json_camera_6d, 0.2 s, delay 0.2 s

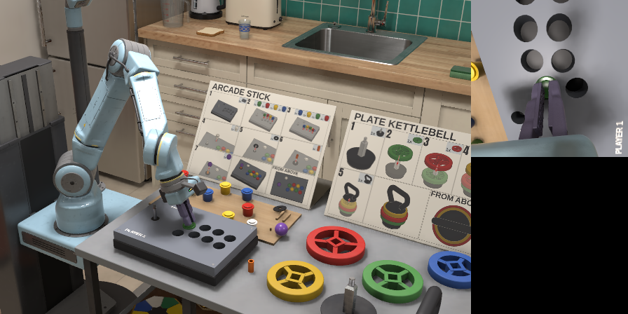R -118 157 1568, 33 91 25, -47 39 -79, 7. Camera 912, 1 -90 -44
{"arm": {"position": [-0.118, 0.157, 1.568], "rotation": [0.816, -0.146, -0.559, -0.473, 0.386, -0.792], "gripper": 0.007}}

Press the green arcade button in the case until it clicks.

{"arm": {"position": [-0.104, 0.147, 1.580], "rotation": [0.834, -0.150, -0.530, -0.442, 0.392, -0.807], "gripper": 0.028}}
